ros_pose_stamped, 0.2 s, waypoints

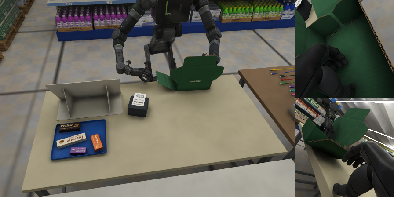R 448 -302 821, 36 61 -71, 36 61 71, 53, tips 15 13 125, 21 80 126, 5 81 126, -12 81 122, -28 83 109. L 538 47 799, 0 6 -100, -5 100 6, 45, tips 15 -17 124, 21 -77 126, 4 -77 126, -12 -78 121, -27 -80 109. Base. Camera 1632 -639 1843, -68 19 -71, 25 97 2
right_pose: {position: {x: 0.4484, y: -0.3017, z: 0.8205}, orientation: {x: 0.244, y: 0.891, z: 0.370, w: 0.099}}
right_gripper: {position: 0.0525}
right_thumb: {thumb_x: 0.0153, thumb_y: 0.0130, thumb_z: 0.1246}
right_index: {index_x: 0.0205, index_y: 0.0805, index_z: 0.1255}
right_middle: {middle_x: 0.0045, middle_y: 0.0807, middle_z: 0.1256}
right_ring: {ring_x: -0.0122, ring_y: 0.0814, ring_z: 0.1216}
right_little: {little_x: -0.0277, little_y: 0.0831, little_z: 0.1090}
left_pose: {position: {x: 0.5382, y: 0.0471, z: 0.7994}, orientation: {x: -0.025, y: 0.999, z: 0.030, w: 0.002}}
left_gripper: {position: 0.0450}
left_thumb: {thumb_x: 0.0151, thumb_y: -0.0171, thumb_z: 0.1241}
left_index: {index_x: 0.0207, index_y: -0.0767, index_z: 0.1255}
left_middle: {middle_x: 0.0040, middle_y: -0.0774, middle_z: 0.1256}
left_ring: {ring_x: -0.0122, ring_y: -0.0775, ring_z: 0.1214}
left_little: {little_x: -0.0271, little_y: -0.0796, little_z: 0.1089}
base: {forward: 0.0000, left: 0.0000, turn_left: 0.000}

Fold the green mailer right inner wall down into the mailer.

right_pose: {position: {x: 0.4492, y: -0.3018, z: 0.8200}, orientation: {x: 0.244, y: 0.891, z: 0.370, w: 0.098}}
right_gripper: {position: 0.0523}
right_thumb: {thumb_x: 0.0152, thumb_y: 0.0136, thumb_z: 0.1246}
right_index: {index_x: 0.0206, index_y: 0.0802, index_z: 0.1255}
right_middle: {middle_x: 0.0045, middle_y: 0.0810, middle_z: 0.1256}
right_ring: {ring_x: -0.0122, ring_y: 0.0815, ring_z: 0.1216}
right_little: {little_x: -0.0277, little_y: 0.0832, little_z: 0.1090}
left_pose: {position: {x: 0.5363, y: 0.0492, z: 0.7864}, orientation: {x: -0.027, y: 0.999, z: 0.045, w: 0.000}}
left_gripper: {position: 0.0534}
left_thumb: {thumb_x: 0.0152, thumb_y: -0.0168, thumb_z: 0.1240}
left_index: {index_x: 0.0208, index_y: -0.0922, index_z: 0.1256}
left_middle: {middle_x: 0.0038, middle_y: -0.0777, middle_z: 0.1266}
left_little: {little_x: -0.0272, little_y: -0.0792, little_z: 0.1089}
